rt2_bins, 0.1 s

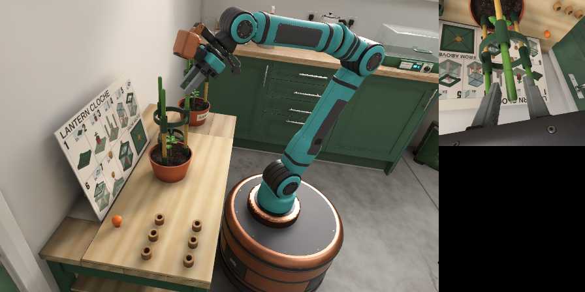R 460 257 333, 54 35 -77, -54 84 1, 32. Camera 282 994 675, 7 -81 -58, -98 -15 10

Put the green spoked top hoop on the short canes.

0 123 123 133 128 127 126 182
